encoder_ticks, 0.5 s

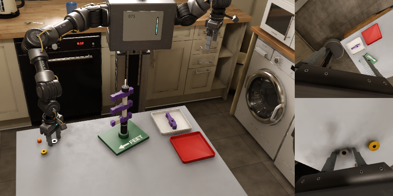R joints 90 49 -125 76 -56 8 -113, 530 -487 13, -1 1 -100, 80 -60 -1, 50. L joints 154 37 -124 122 -72 45 -142, 401 279 428, 0 0 -100, 78 -63 0, 110. Torso joints 717. Camera 1638 -355 1050, -78 22 -58, 22 97 7
3071,2610,625,2918,1412,2141,758,50,3795,2467,634,3437,1231,2563,438,110,717

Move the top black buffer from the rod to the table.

3171,2623,640,3007,1323,2145,760,50,3795,2467,633,3436,1231,2563,437,110,717
